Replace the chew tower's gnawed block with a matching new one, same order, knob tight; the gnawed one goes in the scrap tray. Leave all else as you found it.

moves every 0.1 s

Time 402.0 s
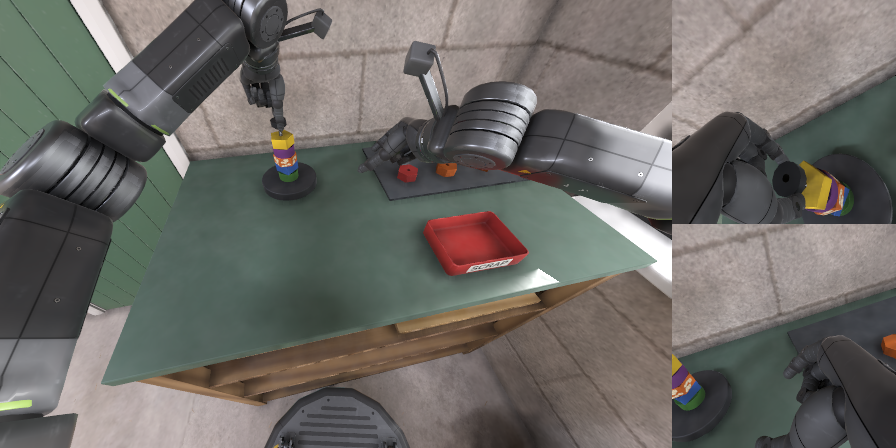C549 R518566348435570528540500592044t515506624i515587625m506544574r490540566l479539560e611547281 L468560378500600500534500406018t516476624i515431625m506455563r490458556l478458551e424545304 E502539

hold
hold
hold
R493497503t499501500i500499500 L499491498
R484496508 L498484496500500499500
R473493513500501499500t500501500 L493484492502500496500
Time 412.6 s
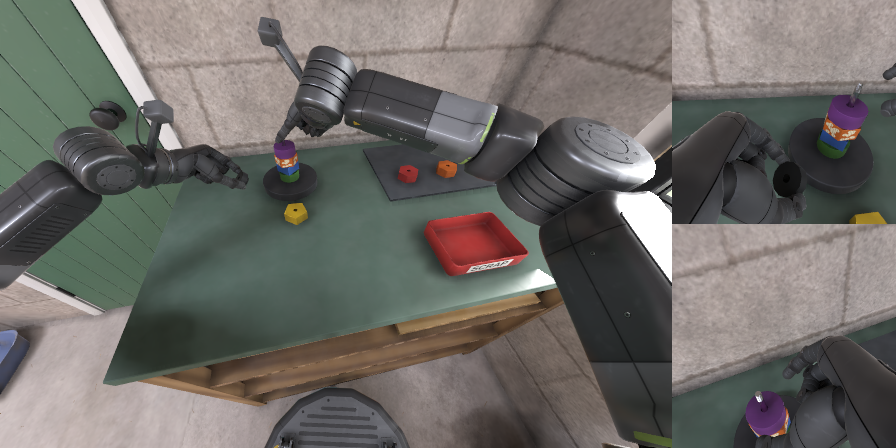C549 R475564372437572530543500590043t515507625i515586625m506543574r490541566l479539560e565544302 L446581353564574520530500405018t516476624i516431625m506455563r490457556l478458551e374574263 E502539

R496517508
R495518509501500501500
R494518507
R493517504
R493514503
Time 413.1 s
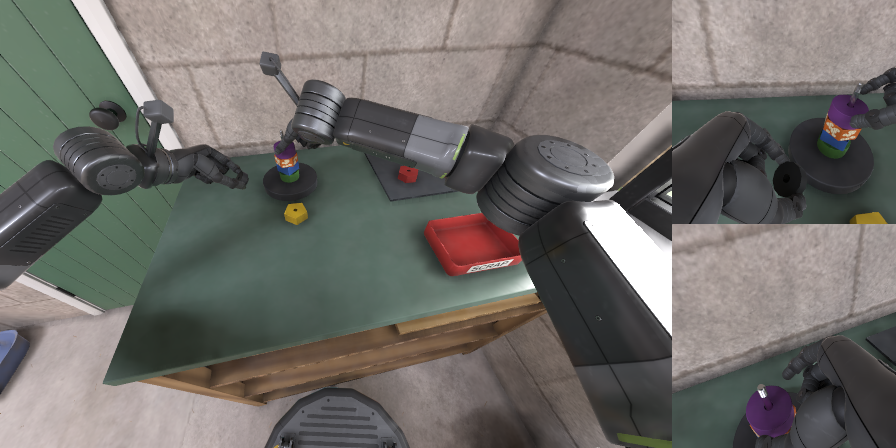C549 R472574377437571531544500590042t515507625i515586625m506543574r490541566l479539560e561549303 L446582352564574520530500405018t516476624i516431625m506455563r490457556l478458551e374574263 E502539

R494511502
R498505501
R500501499
hold
hold
R501498498t500502500i500497500
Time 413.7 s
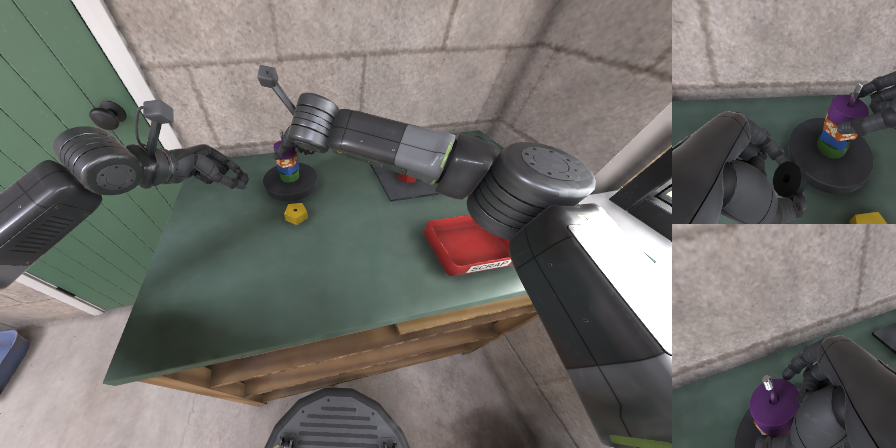C549 R470577378437571531544500590042t515507625i515585625m506543574r490541566l479539560e560551303 L446582352564574520530500405018t516476624i516431625m506455563r490457556l478458551e374574263 E502539

Rt500504500i500495500
Lt499489497
Rt500504500i500495500
R501499499t500503500i500495500
Rt500503500i500495500
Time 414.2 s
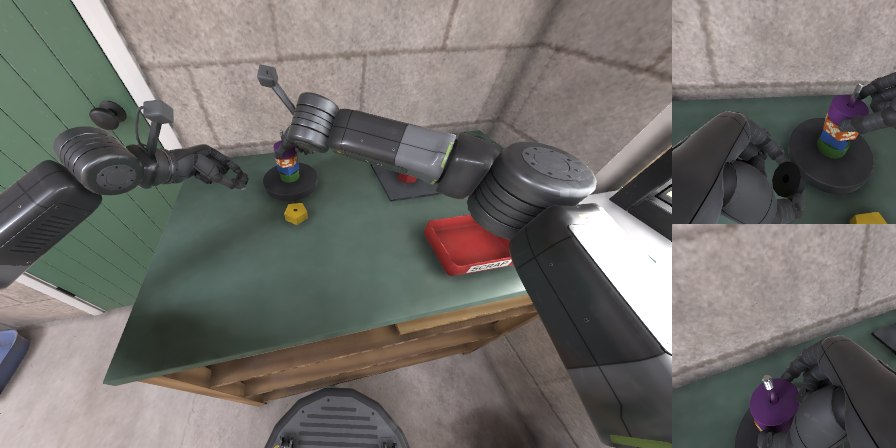C549 R470577378437571531544500590033t515513625i516577626m506543574r490541566l479539560e560551303 L446582353564574520530500405018t515476624i516431625m506455563r490457556l478458551e374574263 E502539

Rt500503500i500495500
R501498499t500499500i499500500
R501491499t500506499i500494499m500500499r500500499l500500499
R501483499t501513499i501488498m500500497r500500497l500500497
R501473499t501518498i502483497l501500497
R501466499m500500497r500500497l501501497 Lt502489498
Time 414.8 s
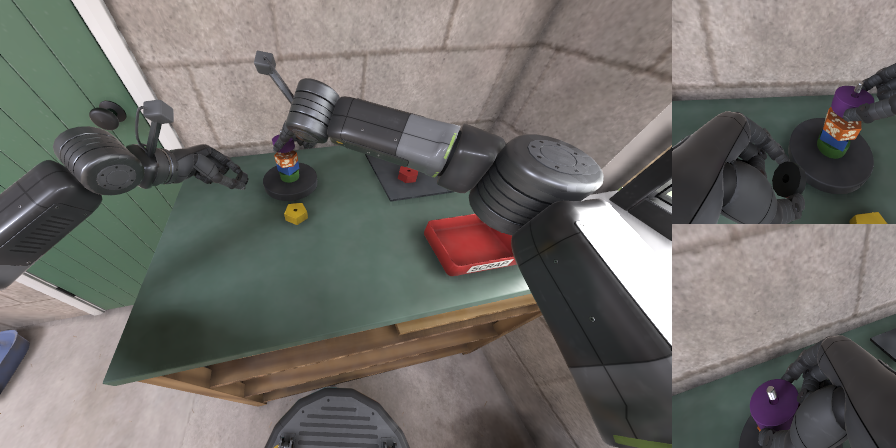C549 R470571378437571531544500590030t515515624i515575625m506543572r490541563l479539558e559548303 L446582352564574520530500405018t515476624i516431625m506455563r490457556l478458551e374574263 E502539

R501462499t501518497i502481496m500500497r500500497l501501497
R503463497m500500497
R513470493i502482496m500500497r500500497l500500498
R526480489t501518497m500500497l500500498
R538492484m500500497r500501497l500500498
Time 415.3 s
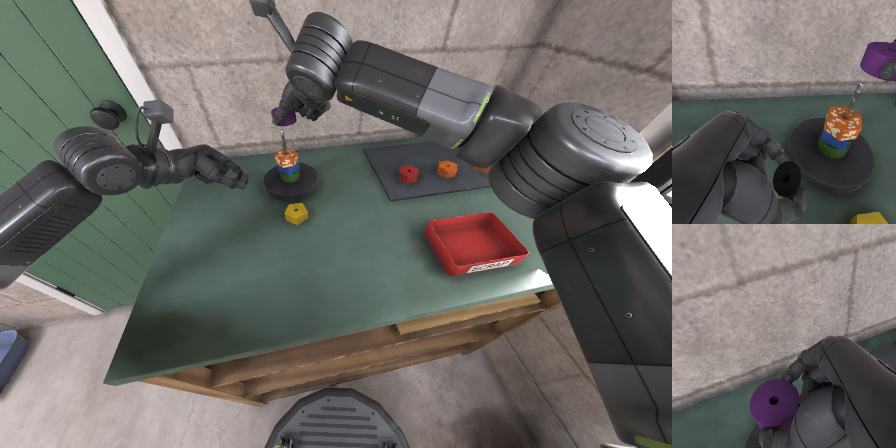C549 R475555375437571531544500590029t515515624i515575625m506544567r490540559l479540554e564540301 L446582353564574520530500405018t516476624i516431625m506455563r490457556l478458551e374574263 E502539

R544504481
R545516480m500500497r500501498l500501498
R540525482499500499500
R532536485
R522543489m500501499r499501499l500501499
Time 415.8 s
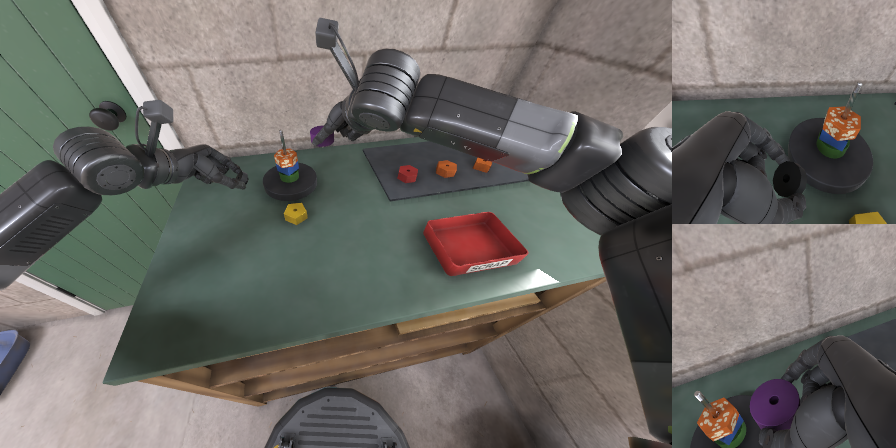C549 R496565366438572531544500590029t515515624i515575625m506544564r490542557l478541551e586546297 L446581353564574520530500405018t516476624i516431625m506455563r490457556l478458551e373574263 E502539

R516549492 Lt499489498
R513549494
R512548495
R510545495
R506536496
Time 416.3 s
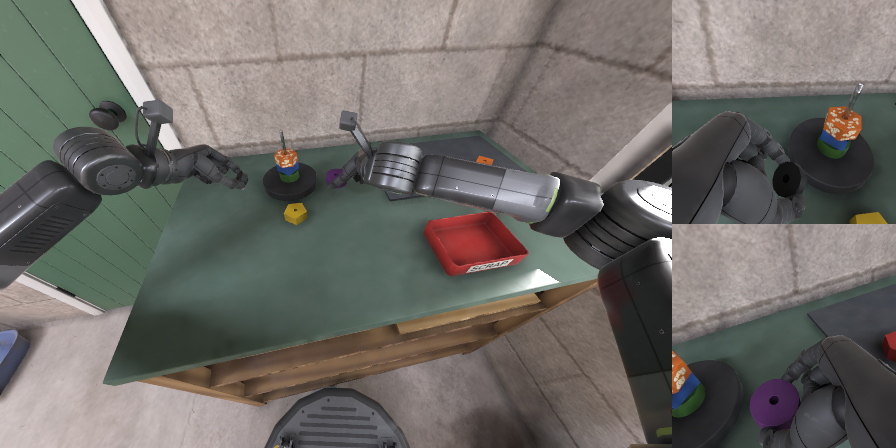C549 R503591363438572530544500590030t515515624i515575625m506544563r490542556l478541551e594560294 L446582353564574520530500405018t515476624i516431625m506455563r490457556l478458551e373574263 E502539

R503528498
R501518499
R501512499
R501504499
hold
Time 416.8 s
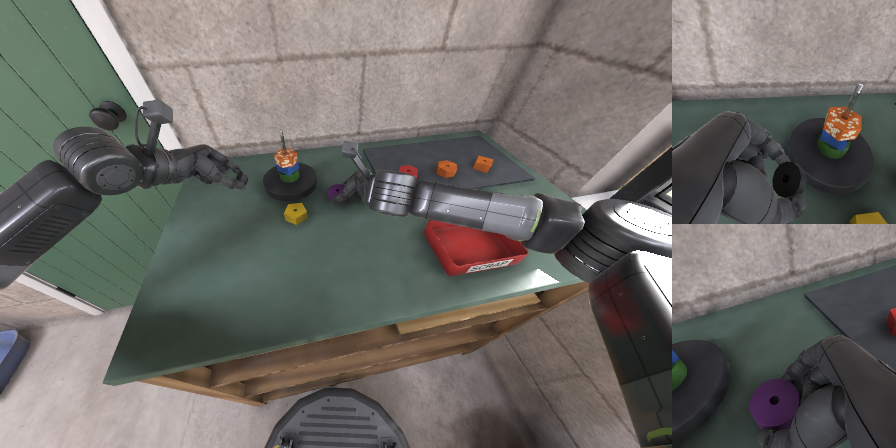C549 R503601363438572530544500590030t515515624i515575625m506544563r490542556l478541551e595566293 L446582353564574520530500405018t515476624i516431625m506455563r490457556l478458551e373574263 E502539

R501499499
hold
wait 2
Rt501509499i501491499 Lt502489498
R502498499t499500500i500499500
R501499499t500499500i500501500
